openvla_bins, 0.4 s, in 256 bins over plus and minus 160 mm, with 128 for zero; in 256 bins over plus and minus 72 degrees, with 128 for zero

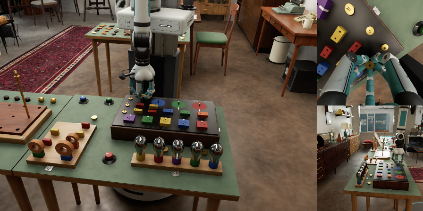R -70 -44 1090, -3 85 52, 28 -50 82, 19, tips 0 -18 145, 16 -6 145, 10 14 145, -10 14 145, -18 -6 145. Base. Camera 633, 3 -85 -53

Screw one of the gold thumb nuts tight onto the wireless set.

128 131 129 128 134 132 6 128 128 128 128 128 128 128 128 128 128 128 128 128 128 128 128 128 128
